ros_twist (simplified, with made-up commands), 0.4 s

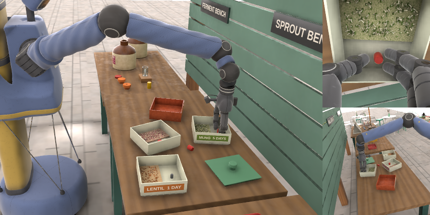R 852 -710 40, 2 8 -100, 26 96 8, 27, tips 0 -25 176, 15 24 178, -15 24 178. Base. Camera 290 -1808 706, 23 87 -43, 97 -24 4

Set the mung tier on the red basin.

twist: {linear: {x: -0.006, y: 0.001, z: 0.139}, angular: {x: -0.01, y: 0.01, z: 0.48}}
gripper: {position: 0.027}
thumb: {thumb_x: 0.000, thumb_y: 0.000, thumb_z: 0.000}
index: {index_x: 0.000, index_y: 0.000, index_z: 0.000}
middle: {middle_x: 0.000, middle_y: 0.000, middle_z: 0.000}
cmd_vel: {linear: {x: 0.000, y: 0.000}, angular: {z: 0.000}}
